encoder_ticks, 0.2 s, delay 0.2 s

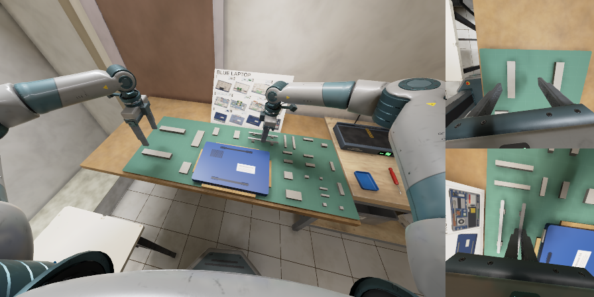R joints 93 27 -109 81 -85 72 -28, 691 -164 45, 0 0 -100, -99 15 0, 8. L joints 92 57 -95 100 -90 87 -46, 605 381 119, 0 0 -100, 100 3 0, 100. Torso joints 729. Base. Camera 135 7 601, 65 5 -76, 8 -100 0
3106,2351,805,2974,1082,2872,1728,8,3096,2698,966,3181,1027,3033,1525,100,729,0,0,2048

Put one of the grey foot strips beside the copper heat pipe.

3154,2311,814,3050,1104,2896,1836,8,3096,2698,966,3181,1027,3033,1525,100,729,0,0,2048
